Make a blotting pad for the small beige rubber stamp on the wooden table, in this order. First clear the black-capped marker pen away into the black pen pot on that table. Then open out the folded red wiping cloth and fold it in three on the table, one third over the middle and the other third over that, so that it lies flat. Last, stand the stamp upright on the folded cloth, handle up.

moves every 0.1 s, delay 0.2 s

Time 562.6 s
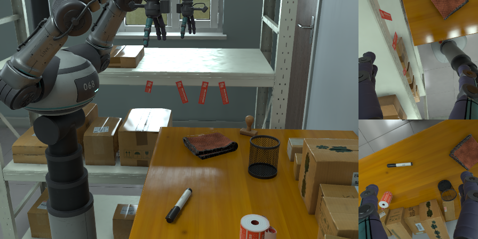C521 R486544502500600500535500594083t500450596i508549597m492549597e438526489 L509554591500600500465500406083t500550596i508451597m492451597e461520563

hold
R500502500e500503500 L500502500
R500509500e500509500 L500509500e500509500
R500517500e499516499 L500517500e500517500
R499523500e497518498 L500523500e500521499
R499525500e496518497 L499525500e500521499
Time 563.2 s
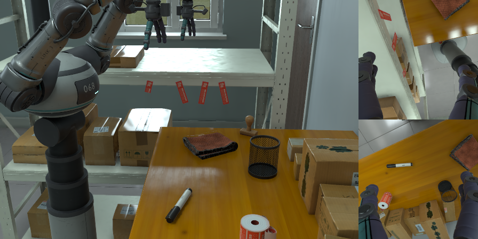C521 R486548502500600500535500594083t500450596i508549597m492549597e438530489 L509558591500600500465500406083t500550596i508451597m492451597e461523563

R499523500e498519498 L499523500e500521499
R500520500e500520500 L500520500e500521500
R500520500e500520500 L500520500e500520500
R500517500e501521501 L500517500e500520501
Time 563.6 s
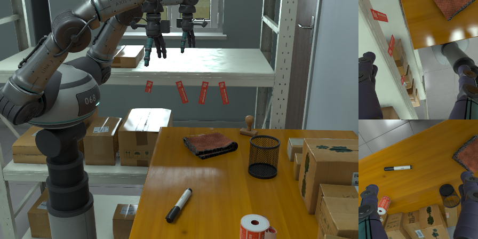C521 R486558502500600500535500594083t500450596i508549597m492549597e437538488 L509569591500600500465500406083t500550596i508451597m492451597e461533563

R499510500e504521504 L500509500e500516502
hold
R500500500 L499500500
hold
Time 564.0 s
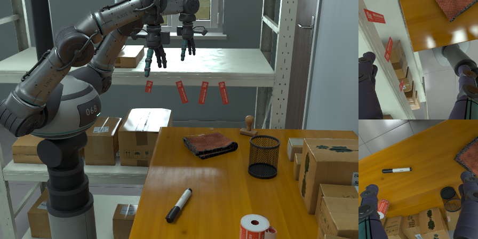C521 R486563502500600500535500594083t500450596i508549597m492549597e438546489 L509573591500600500465500406083t500550596i508451597m492451597e461539564

hold
R499501498501501500500 L500501498500501500500
R497506491505505500500t500504500i500496500m500496500 L500506487500505499500t500496500i500504500m500504500
R495511483509510499500t500507500i500493500m500493500 L499512474499510498500t500493500i500507500m500507500
